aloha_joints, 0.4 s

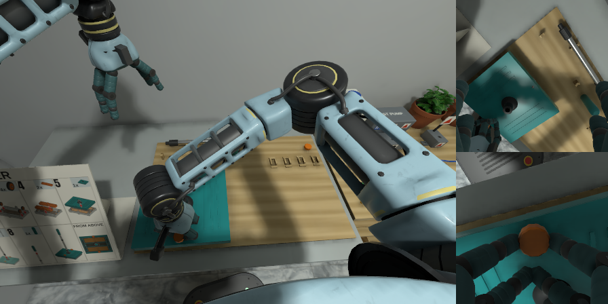R joints 93 4 -109 109 -94 72 -139, 301 58 101, 0 0 -100, 44 90 1, 21, tips 18 -17 130, 19 21 130, -19 5 130, -19 -5 130. L joints 106 17 -88 62 -80 103 -4, 558 99 340, 0 0 -100, 64 -77 0, 112, tips 19 66 131, 19 -66 131, -19 -66 131, -19 66 131. Torso joints 726. Base. Camera 127 -19 619, 59 -16 -79, -26 -97 0
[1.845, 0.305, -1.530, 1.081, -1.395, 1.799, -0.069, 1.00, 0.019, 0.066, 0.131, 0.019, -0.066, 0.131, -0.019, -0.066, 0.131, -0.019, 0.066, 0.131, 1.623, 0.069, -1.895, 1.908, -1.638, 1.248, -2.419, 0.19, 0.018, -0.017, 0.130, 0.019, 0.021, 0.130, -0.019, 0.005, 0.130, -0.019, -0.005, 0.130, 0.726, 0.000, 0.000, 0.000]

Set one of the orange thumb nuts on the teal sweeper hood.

[1.845, 0.305, -1.530, 1.081, -1.395, 1.799, -0.069, 1.00, 0.019, 0.066, 0.131, 0.019, -0.066, 0.131, -0.019, -0.066, 0.131, -0.019, 0.066, 0.131, 1.608, 0.063, -1.906, 1.889, -1.637, 1.243, -2.431, 0.06, 0.018, 0.001, 0.121, 0.019, -0.010, 0.115, -0.019, -0.024, 0.111, -0.019, 0.023, 0.111, 0.726, 0.000, 0.000, 0.000]
